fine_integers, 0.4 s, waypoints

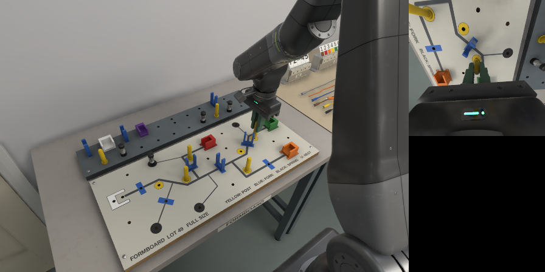R 512 -184 52, 0 0 -100, 100 0 0, 12. Base. Camera 100 306 591, 60 -41 -69, -55 -83 2
51151,-18448,5197,-22230,-22164,-26,1164,0,0,0

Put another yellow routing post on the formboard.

51129,-18414,3572,-22230,-22165,-33,21,7,-6,1
